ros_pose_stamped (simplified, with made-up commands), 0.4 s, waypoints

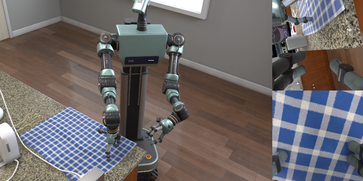R 680 -249 932, -1 0 -100, -88 47 1, 92, tips 0 -55 146, 12 53 147, -12 53 147. L 690 -42 999, 43 -81 -40, -4 42 -91, 36, tips 0 27 145, 12 -26 147, -12 -26 147. Camera 1742 -362 2061, -81 17 -56, 17 98 6
right_pose: {position: {x: 0.6798, y: -0.2493, z: 0.9322}, orientation: {x: 0.515, y: -0.857, z: -0.004, w: 0.003}}
right_gripper: {position: 0.0915}
right_thumb: {thumb_x: 0.0000, thumb_y: -0.0555, thumb_z: 0.1457}
right_index: {index_x: 0.0115, index_y: 0.0533, index_z: 0.1470}
right_middle: {middle_x: -0.0115, middle_y: 0.0530, middle_z: 0.1469}
left_pose: {position: {x: 0.6900, y: -0.0425, z: 0.9989}, orientation: {x: -0.136, y: 0.825, z: -0.520, w: 0.177}}
left_gripper: {position: 0.0361}
left_thumb: {thumb_x: 0.0000, thumb_y: 0.0272, thumb_z: 0.1454}
left_index: {index_x: 0.0115, index_y: -0.0261, index_z: 0.1470}
left_middle: {middle_x: -0.0115, middle_y: -0.0259, middle_z: 0.1467}

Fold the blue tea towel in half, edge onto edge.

right_pose: {position: {x: 0.6858, y: -0.2734, z: 0.9587}, orientation: {x: 0.469, y: -0.883, z: -0.008, w: -0.004}}
right_gripper: {position: 0.0918}
right_thumb: {thumb_x: 0.0000, thumb_y: -0.0554, thumb_z: 0.1457}
right_index: {index_x: 0.0115, index_y: 0.0529, index_z: 0.1465}
right_middle: {middle_x: -0.0115, middle_y: 0.0540, middle_z: 0.1469}
left_pose: {position: {x: 0.6905, y: -0.0427, z: 0.9987}, orientation: {x: -0.136, y: 0.825, z: -0.519, w: 0.176}}
left_gripper: {position: 0.0360}
left_thumb: {thumb_x: 0.0000, thumb_y: 0.0279, thumb_z: 0.1461}
left_index: {index_x: 0.0115, index_y: -0.0263, index_z: 0.1470}
left_middle: {middle_x: -0.0115, middle_y: -0.0260, middle_z: 0.1466}
